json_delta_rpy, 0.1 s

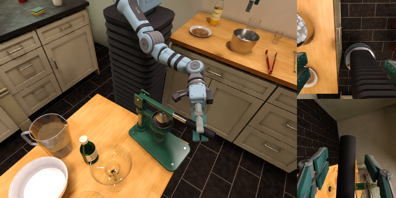R 631 -563 245, 49 -84 -21, -15 -32 94, 64. L 551 212 354, 0 0 -100, 0 -100 0, 120. Camera 644 -900 702, -34 58 -74, 83 56 5

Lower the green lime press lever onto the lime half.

{}
